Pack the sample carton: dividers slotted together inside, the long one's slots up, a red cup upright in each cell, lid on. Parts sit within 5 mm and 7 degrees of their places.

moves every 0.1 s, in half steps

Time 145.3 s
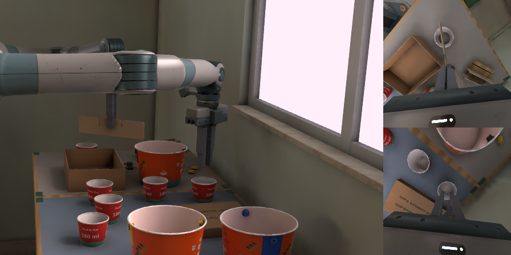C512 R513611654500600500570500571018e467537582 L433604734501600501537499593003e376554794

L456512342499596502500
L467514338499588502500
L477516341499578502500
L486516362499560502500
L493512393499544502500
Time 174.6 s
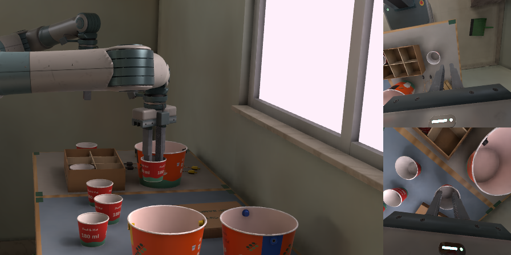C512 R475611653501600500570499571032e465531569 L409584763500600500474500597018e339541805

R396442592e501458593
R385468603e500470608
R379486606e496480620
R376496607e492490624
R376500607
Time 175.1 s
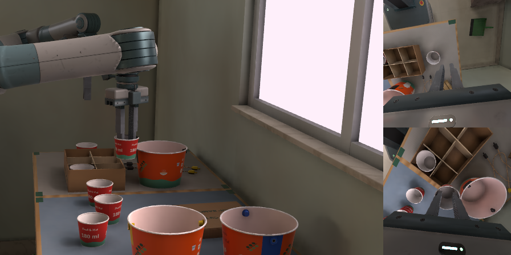C512 R452603674501600500570500571032e465524591 L409585764500600500474500597018e339541805

R378502608
R378504608
R378508608
R379512606
R383514603
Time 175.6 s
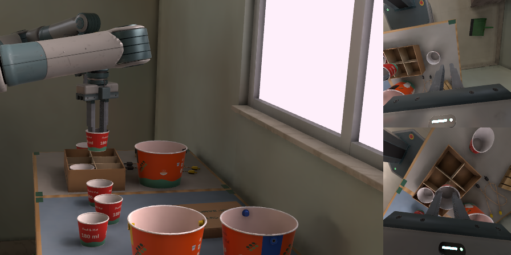C512 R427605698500600499570500571032e458525620 L409584764500600500474500597018e339541805

R397514589
R418512570
R451506542
hold
hold
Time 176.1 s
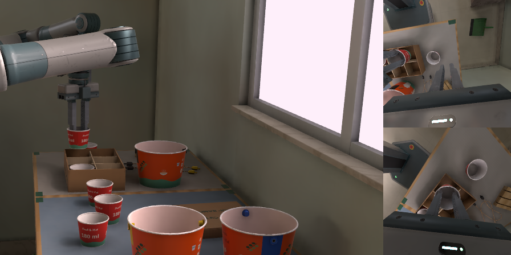C512 R411607712500600499570500571032e450526638 L409584764500600500474500597018e340541805

R499498497
hold
hold
R498528499e501514503
R499560497e500532509
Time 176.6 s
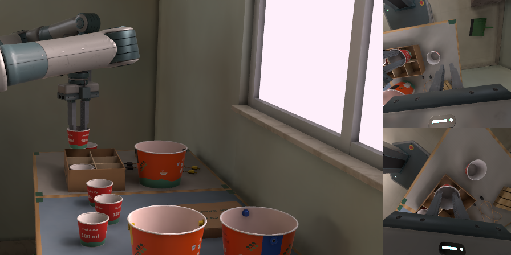C512 R411608712500600500570500571032e450527638 L409584763500600500474500597018e340541805

R498592499
R498602499
R498586499
R497558496
R496530498
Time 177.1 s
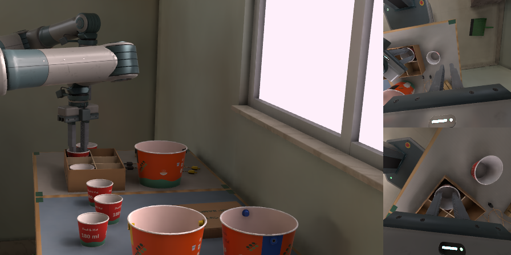C512 R411625712500600500570500571032e450537640 L409585764500600500474500597018e340541805

R499514497
hold
R499500497500500500497
hold
hold
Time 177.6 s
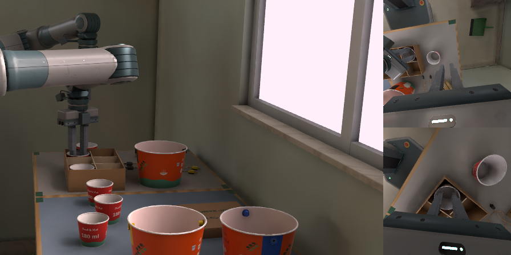C512 R411628712500600500570500571029e450539640 L409584763500600500474500597018e340541805

hold
R498498499502500501489
hold
R499496497
R499484497
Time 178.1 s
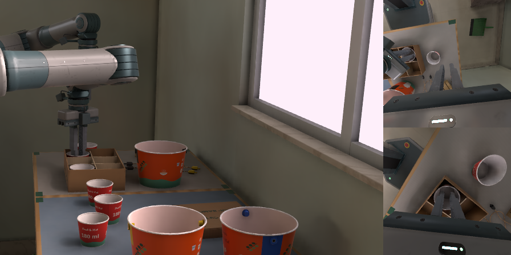C512 R411629712500600500570500571018e451539640 L409584763500600500474500597018e340541805

R499468497 L500500496
R498446499 L500514487500504500500
R499428493 L503534472500510500500
R507416465 L506562454500518500500
R516418430 L510586438500526500500
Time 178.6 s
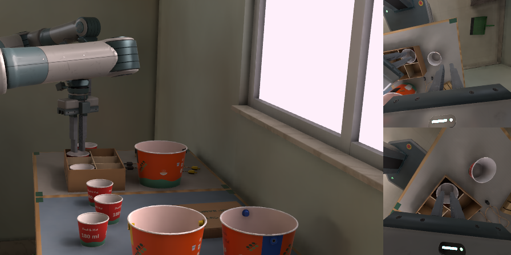C512 R411618711500600500570500571018e451532638 L410589760500600500479500598018e341543805

R528442390 L512600425500530500500
R534470366 L513602423498530499500e546538490
R537492352 L510586433498524499500e538532493
R537500348498500499500 L506566449498518499500
R535502347e537492359 L502538470
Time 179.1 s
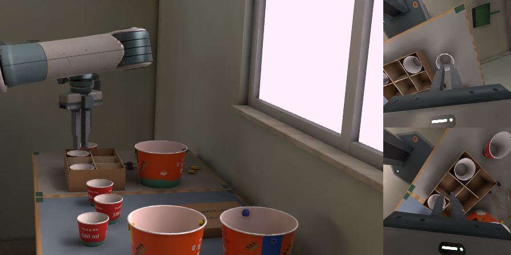C512 R417610688500600501570499571018e461526613 L412608747500600500497500600018e350550803

R535500347e529492353 L501516485501506498500
R536500345e522492342
R538502346
R538502346 L498498499500500500500
R538502346
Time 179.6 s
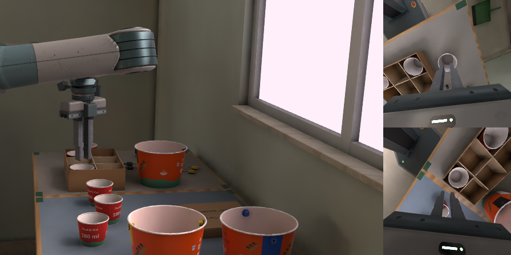C512 R426611653500600501570499571018e465525580 L413611745500600500501500600018e351551803

R538500346e478506322 L498498499
R537500348e464506319
R537500348e449508317
R537502348e433516316
R537502348e418518320
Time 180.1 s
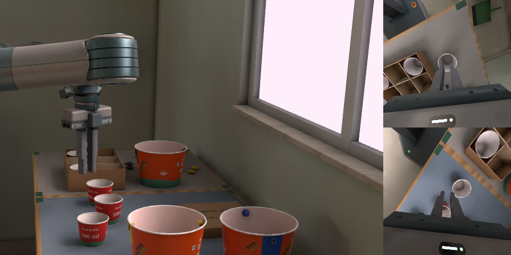C512 R434611621500600501570499571018e457527540 L413611745500600500501500600018e351551803

R537502348e403520327
R537500348
R537500348
R536500349
R536500354
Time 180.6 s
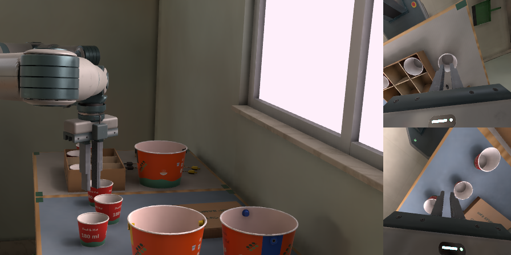C512 R442612589500600501570499571018e432533505 L413611745500600500501500600018e351551803

R530500373
R524500402
R515498440
R508498472
hold
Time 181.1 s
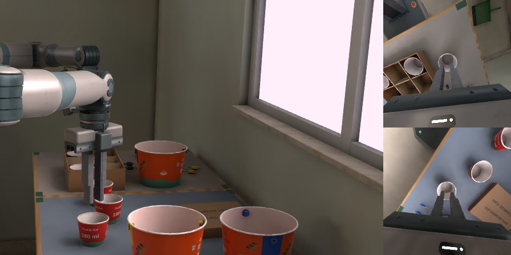C512 R447612570500600501570499571018e415538491 L413611744500600500501500600018e351551803

hold
hold
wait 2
L497498501
R499498502
L498498504
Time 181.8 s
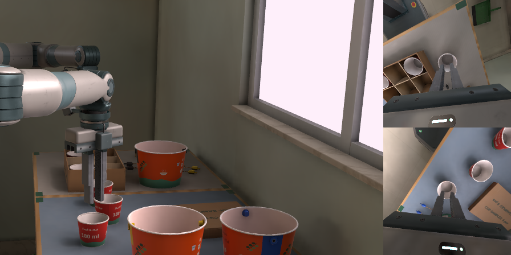C512 R447612570500600500570499571018e415538491 L413611745500600500501500600018e351551803

hold
hold
L498500499
hold
L498502499
L498522499
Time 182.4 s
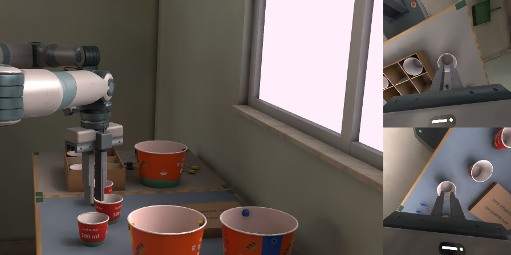C512 R447612570500600500570499571018e415538491 L413612745500600500501500600018e351551803

L498546499
L496574498
L498586499
L497576501
L497554501
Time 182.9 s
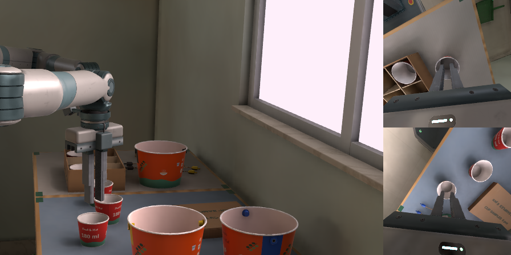C512 R447612570500600500570499571018e415538491 L413625745500600500501500600018e350557802

L498528499
L498512499500500500517
L498502499
hold
hold
L498494499
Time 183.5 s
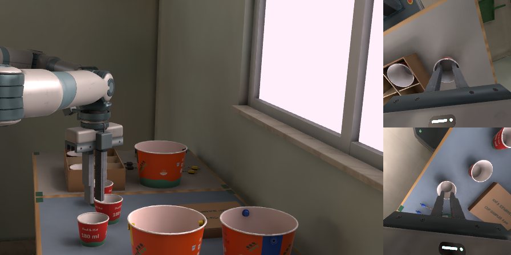C512 R447612570500600500570499571018e415538491 L413629745500600500501500600032e350559802

L498474499
L498448499
L502412492e515460501
L508390480
L523388451
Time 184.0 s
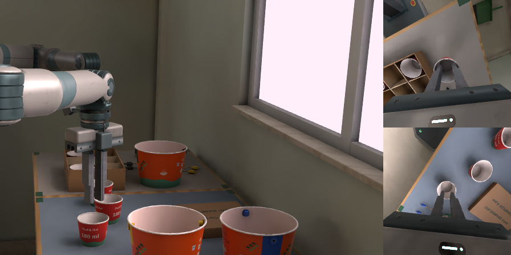C512 R447612570500600500570499571018e415538491 L413617744500600500500500600032e352553802

L537404425
L549436397
L557464383
L560490376
L561504374
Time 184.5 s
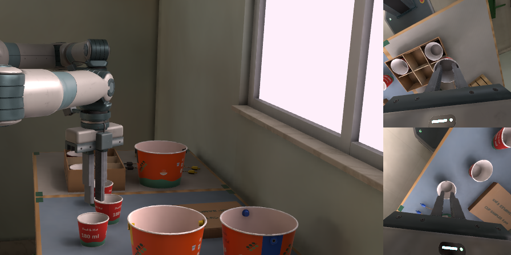C512 R447612570500600500570500571018e415538491 L423604723500600500500500600032e377550793

L561512374e633506414
L558514377
L548512394
L537510420
L521506455
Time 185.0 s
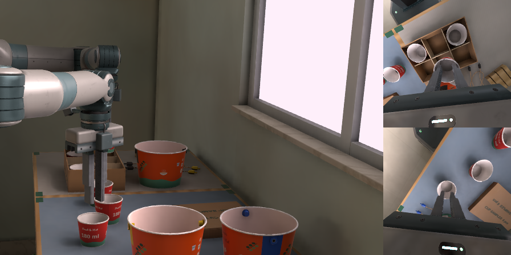C512 R447612570500600500570499571018e415538491 L436607698499600500500500600032e401551776

L508502480
hold
L497498501
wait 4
L496498503
hold
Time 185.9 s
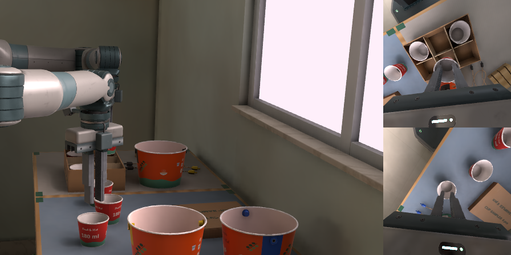C512 R447612570500600500570499571018e415538491 L436607697500600500500500600032e403552774

hold
hold
R497520501e506496505 L499530502
R497542501 L499562502
R495570502 L500596500
R495582502 L500604500
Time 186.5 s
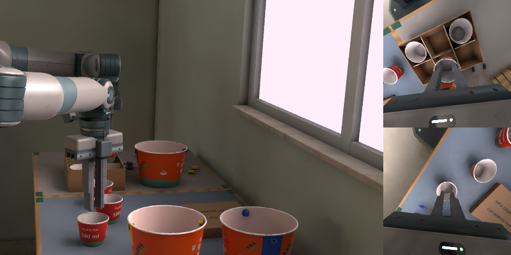C512 R447618570500600500570500571018e416539491 L436616697500600500501500600032e402557774

R495574502 L500586500
R497554501500500500500 L500560500
R497528501 L499530502
R497510501500500500516 L497516501
hold
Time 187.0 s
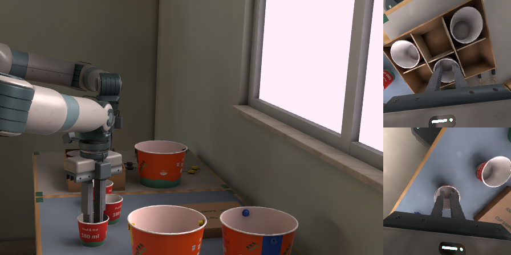C512 R447629570500600500570500571018e418542492 L437628697500600500500500600032e401565774

hold
hold
hold
hold
L497500501500500500497
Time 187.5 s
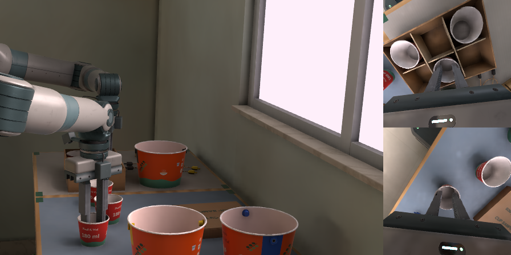C512 R447629570500600500570500571032e418542492 L437628697500600500500500600032e401565774

hold
hold
R497498501
R497494501 L497498501500500500490
R497474501
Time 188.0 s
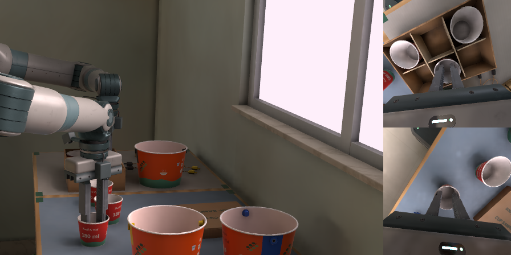C512 R447629570500600500570500571032e417542492 L437629697500600500500500600019e401565774

R498446504 L497496501
R493412517 L497486501
R488392536 L497470501
R479398575e563448549 L497446501
R471420607e596438580 L501426507
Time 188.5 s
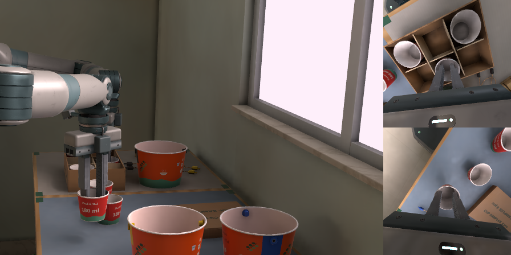C512 R445612575500600501570499571032e420537494 L437625697500600500500500600019e401563774

R466446634e622438609 L509414530
R463460643e625442628 L518416561
R462472647e621448644 L529436596
R459480648e611452659 L535462620
R458488650e601458670 L541480634
